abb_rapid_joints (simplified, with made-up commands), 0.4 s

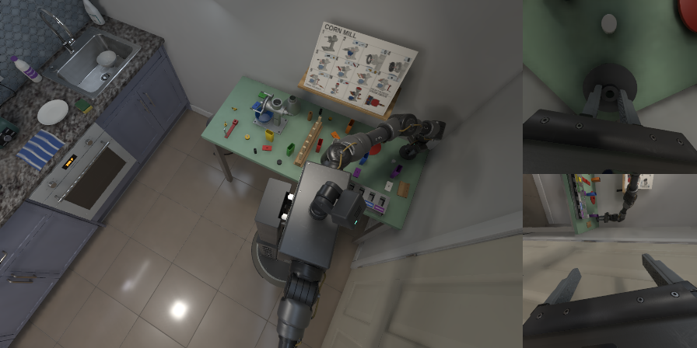R joints 1 72 32 115 -66 54 144, 388 -368 435, 19 95 -24, -14 27 95, 110. L joints 80 52 -123 39 -57 26 122, 504 671 42, 0 -1 -100, -57 82 -1, 30. Torso joints 857. Base. Camera -18 -277 1489, -16 35 -92, 95 32 -5
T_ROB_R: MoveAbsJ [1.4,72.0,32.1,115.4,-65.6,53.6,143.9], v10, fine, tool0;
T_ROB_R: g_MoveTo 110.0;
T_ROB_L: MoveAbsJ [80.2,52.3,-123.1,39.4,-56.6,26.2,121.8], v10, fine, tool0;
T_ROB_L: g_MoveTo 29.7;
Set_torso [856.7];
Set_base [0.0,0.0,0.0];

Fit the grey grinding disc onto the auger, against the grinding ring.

T_ROB_R: MoveAbsJ [1.3,72.1,32.0,115.2,-65.6,53.6,143.7], v10, fine, tool0;
T_ROB_L: MoveAbsJ [87.5,56.1,-125.4,50.6,-58.4,21.7,108.5], v150, fine, tool0;
T_ROB_L: g_MoveTo 0.3;
Set_base [0.1,0.0,0.0];
